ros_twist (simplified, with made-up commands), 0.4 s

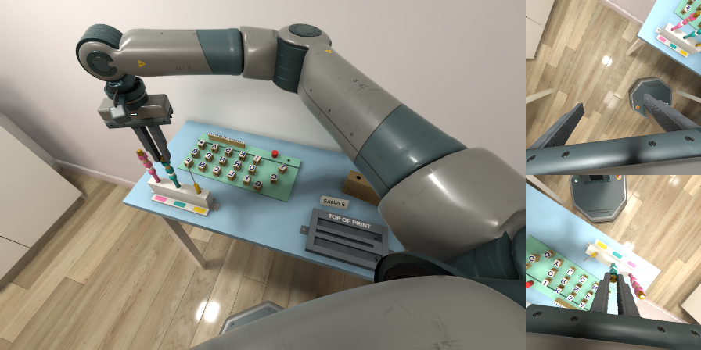R 583 91 218, 0 0 -100, 23 97 0, 14. L 424 458 389, 0 0 -100, 0 -100 0, 128. Base. Camera 126 -22 651, 56 -21 -80, -35 -94 0

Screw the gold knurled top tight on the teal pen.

right_twist: {linear: {x: -0.001, y: 0.001, z: 0.002}, angular: {x: 0.00, y: 0.00, z: 0.03}}
right_gripper: {position: 0.032}
left_twist: {linear: {x: 0.000, y: 0.000, z: 0.000}, angular: {x: 0.00, y: 0.00, z: 0.00}}
left_gripper: {position: 0.128}
cmd_vel: {linear: {x: 0.000, y: 0.000}, angular: {z: 0.000}}
